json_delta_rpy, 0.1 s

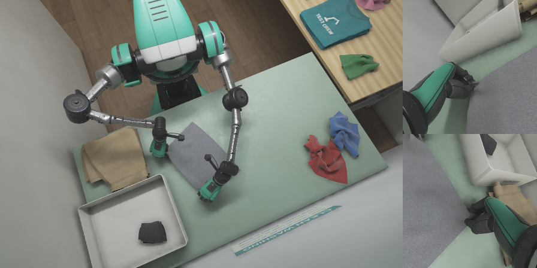R 476 -153 22, -16 13 -98, 78 -59 -21, 0, tips 18 46 122, 26 58 126, 4 52 123, -13 50 122, -28 52 109. L 730 -28 23, 9 -18 -98, -49 85 -20, 0, tips 19 -48 121, 23 -61 127, 5 -45 121, -12 -49 122, -28 -51 109. Base. Camera 791 -33 1206, -28 6 -96, 29 96 -2

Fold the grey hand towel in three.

{"right": {"position": {"x": 0.3, "y": -1.1, "z": 0.3}, "grip": 0.11, "thumb": {"thumb_x": -1.4, "thumb_y": -16.5, "thumb_z": 4.0}, "index": {"index_x": 0.9, "index_y": 11.2, "index_z": 2.0}, "middle": {"middle_x": -0.2, "middle_y": 6.2, "middle_z": 0.5}, "ring": {"ring_x": 0.0, "ring_y": 5.5, "ring_z": 0.5}, "little": {"little_x": 0.9, "little_y": 6.7, "little_z": -0.4}}, "left": {"position": {"x": 0.6, "y": -0.2, "z": 0.0}, "rotation": {"roll": 0.1, "pitch": -0.1, "yaw": 0.0}, "grip": 0.11, "thumb": {"thumb_x": -0.9, "thumb_y": 16.5, "thumb_z": 4.1}, "index": {"index_x": 0.5, "index_y": -11.6, "index_z": 2.1}, "middle": {"middle_x": -0.5, "middle_y": -7.7, "middle_z": 0.8}, "ring": {"ring_x": 0.4, "ring_y": -6.7, "ring_z": 0.0}, "little": {"little_x": 0.4, "little_y": -7.4, "little_z": -0.4}}}
